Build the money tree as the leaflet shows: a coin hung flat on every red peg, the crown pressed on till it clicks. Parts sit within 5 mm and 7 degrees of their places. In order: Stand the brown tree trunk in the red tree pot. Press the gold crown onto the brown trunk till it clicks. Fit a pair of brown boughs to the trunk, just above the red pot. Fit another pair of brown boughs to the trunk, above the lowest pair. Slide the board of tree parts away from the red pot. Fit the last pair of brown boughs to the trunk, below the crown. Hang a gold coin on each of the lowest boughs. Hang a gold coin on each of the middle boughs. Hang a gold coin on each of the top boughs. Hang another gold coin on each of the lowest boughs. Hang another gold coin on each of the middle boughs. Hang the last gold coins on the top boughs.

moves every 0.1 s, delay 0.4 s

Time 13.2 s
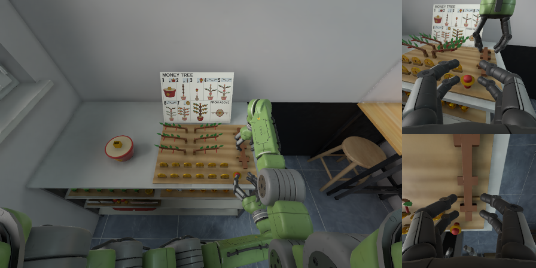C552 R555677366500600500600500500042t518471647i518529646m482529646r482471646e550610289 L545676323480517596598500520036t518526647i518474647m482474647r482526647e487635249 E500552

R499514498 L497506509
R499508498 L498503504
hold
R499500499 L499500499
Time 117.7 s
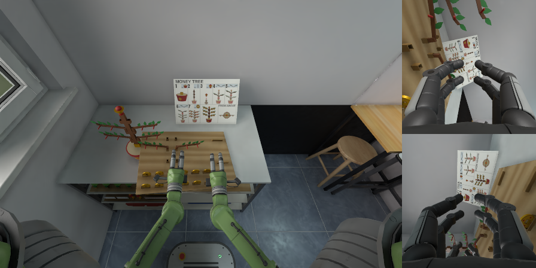C552 R517670346499508600512599492020t518482646i518518647m482518647r482482646e563645224 L471670350497504600522403504019t518518646i518482647m482482647r482518646e439645222 E500552

R490522470497496507500 L489514455497495498500
R489527465496496509500 L488519448497495498500
R488531462496495509500 L487524446497496497500
R486535462496495509500 L485528449496497497500
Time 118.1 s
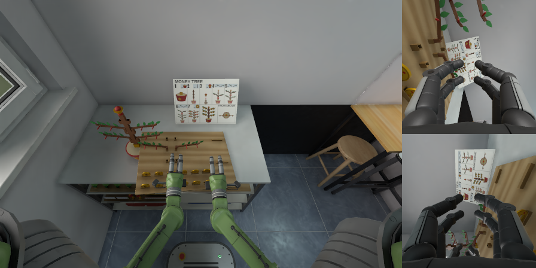C552 R515673342497510599509599490020t518482646i518518647m482518647r482482646e564644223 L469672344495505600521403506019t518518646i518482647m482482647r482518646e434644219 E500552

R485541465496496508500 L482534456496497498500
R485544472497497507500 L479538465497497498500
R488542482498498505500 L479535479498497498500
R491537490499499503500 L481530490498497499500
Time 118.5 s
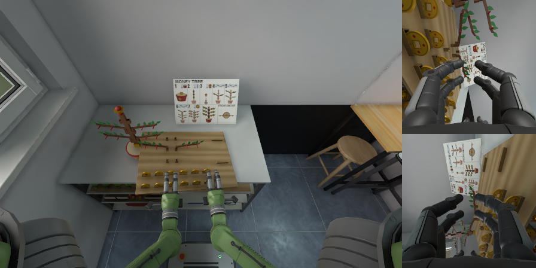C552 R510684328490514598498599485020t518482646i518518647m482518647r482482646e572643224 L464680323489511599517402513019t518518646i518482647m482482647r482518646e418639217 E500552

R494527495499500502500 L485522495
R497517497 L491514498
R499508499 L496507499
R500503499 L499502499
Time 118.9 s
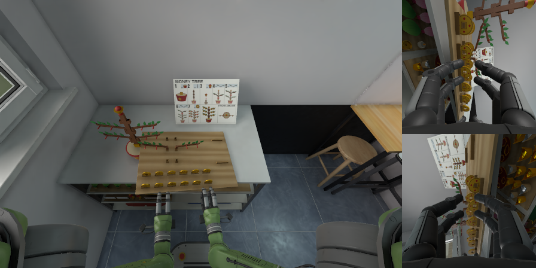C552 R505702316484517597489598481020t518482646i518518647m482518647r482482646e573645234 L455694308486516598514403518019t518518646i518482647m482482647r482518646e406637232 E500552

R500500500
hold
hold
hold
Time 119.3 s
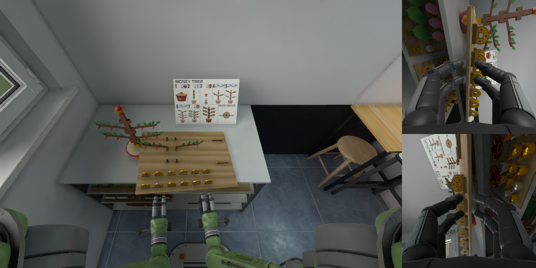C552 R503710314484517597487597481020t518482646i518518647m482518647r482482646e567647237 L451701307484517597513403519019t518518646i518482647m482482647r482518646e408637232 E500552

hold
L501500501
hold
hold
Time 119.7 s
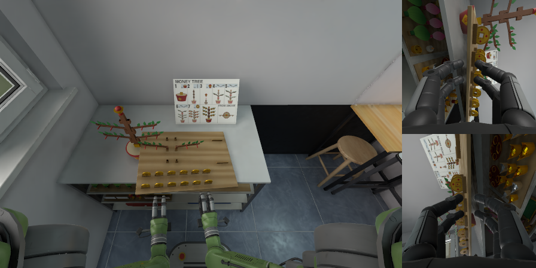C552 R503710314483517597487597481020t518482646i518518647m482518647r482482646e567647237 L450702307484517597513403519019t518518646i518482647m482482647r482518646e407637232 E500552

hold
R499502506500500501500 L499500506
R498503512 L497501512500499501500
R497503514 L496502514
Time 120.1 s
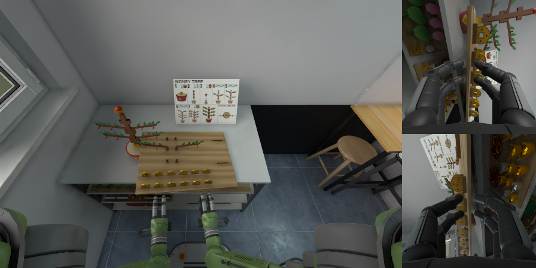C552 R503710314483517597487597481020t518482646i518518647m482518647r482482646e567647237 L451702307484517597513403519019t518518646i518482647m482482647r482518646e408637231 E500552

R497503514 L497502513
R497502514 L498502513
R498502512 L498502512
R499502511 L498502511
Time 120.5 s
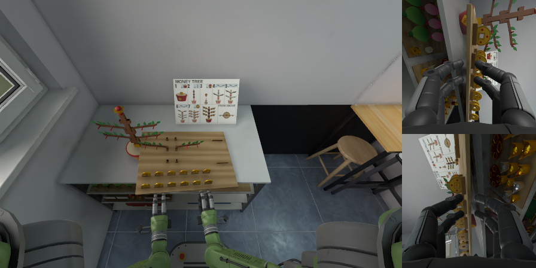C552 R502711318483517597486597481020t518482646i518518647m482518647r482482646e565647236 L450702311483517597514403519019t518518646i518482647m482482647r482518646e412638223 E500552

R499502510 L498502510
hold
R500500501 L500500501
hold
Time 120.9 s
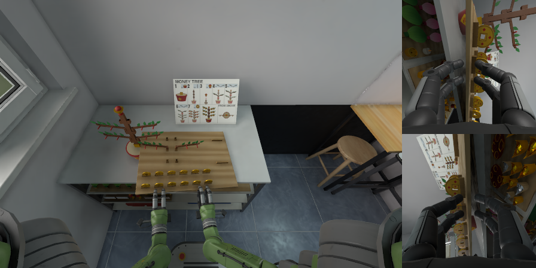C552 R501712323483517597486597481020t518482646i518518647m482518647r482482646e560648236 L449703316483517597514403519019t518518646i518482647m482482647r482518646e423639213 E500552

hold
Rt500502500i500497500m500497500r500502500 Lt500498500i500503500m500503500r500497500
Rt500504500i500495500m500495500r500504500 Lt500495500i500505500m500505500r500495500
Rm500495500r500504500 Li500505500
Rt500504500i500495500m500495500r500505500 Lt500495500i500505500m500505500r500495500
Rt500504500i500495500m500495500r500505500 Lt500495500i500505500m500505500r500495500
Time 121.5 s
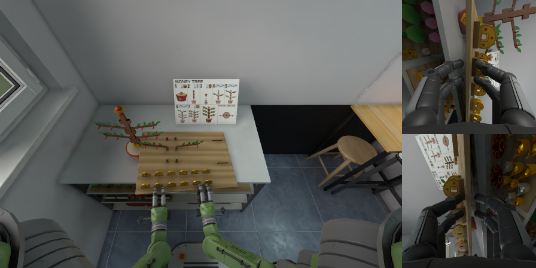C552 R501712326483517597486597481020t518482646i518518647m482518647r482482646e559648237 L448703318483517597514403519019t518518646i518482647m482482647r482518646e427640211 E500552

Rt500504500i500495500m500495500r500505500 Lt500495500i500505500m500505500r500495500
Rt500499500i500495500m500494500r500499500 Lt501500500i500501500m500501500r500495500
Ri500499500m500497500r500499500 Lt500489495i500517492m500517492r500484492
Rt500512495i500484492m500483492r500518492 Lt500478487i500533479m500532480r500469480
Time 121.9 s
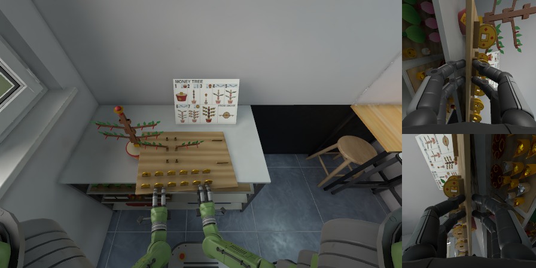C552 R501712325483517597486597481011t518486646i518513647m482513647r482486646e559648236 L448703318483517597514403519009t518512646i518487647m482487647r482513647e427640211 E500552

Rt500524488i500468480m500468480r500534481 Lt500470480i500543467m500542468r500459468
Rt500531481i500459469m500459468r500543469 Lt500472481i500542468m500541469r500460470
Rr500541470 Lt500473482i500542469m500541470r500461471
Rr500540471 Lt500473483
hold
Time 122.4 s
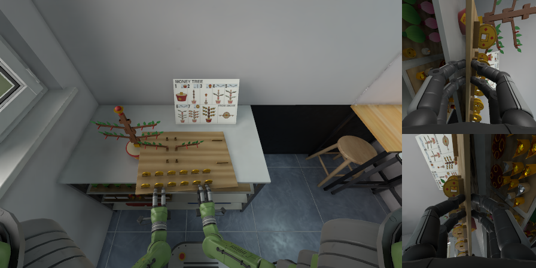C552 R501712325483517597486597481007t518487646i518509647m482509647r482487647e559648237 L448703318483517597514403519003t518509646i518490647m482490647r482509647e427640211 E500552

hold
R501499499500500501500 L502497499499500501500
R502497499 L503495499
R503497499499500502500 L503493499500500501500
R503497499 L503493499500500502500
R502498499 L503495500
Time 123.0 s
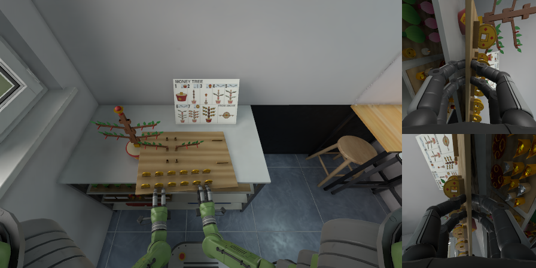C552 R501712326483517597486597481001t518490645i518508646m482508646r482490646e559648236 L448703318483517597514403519001t519507645i518490646m482491646r482508645e428640211 E500552

L502497500
hold
hold
R505500499500500501500 L506498501501501500500
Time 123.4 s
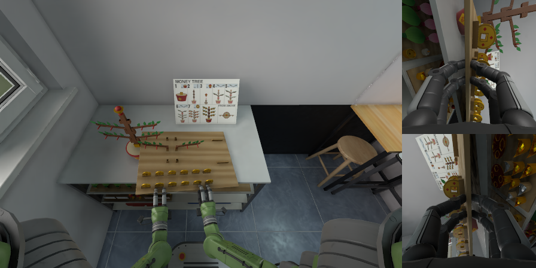C552 R502711325483517597485597480001t518490645i518507646m482508646r482491646e560648235 L449702318482518597516403520001t519507645i518490646m482491646r482508645e425640212 E500552

R510500499 L511497501
R515501499 L515497501
R517501499500501501500 L517498501
R518501498 L518498501
